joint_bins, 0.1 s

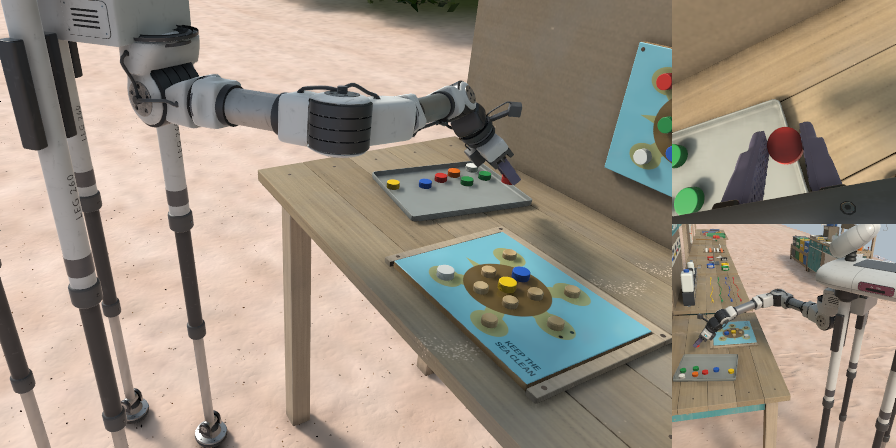R joints 16 93 -97 93 -122 55 57, 836 355 85, 56 36 -74, 54 -84 0, 29. Torso joints 650. Base. Camera 866 -817 570, -30 82 -49, 93 35 3

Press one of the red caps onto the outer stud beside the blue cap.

138 129 127 133 129 126 126 1 129 128 128 128
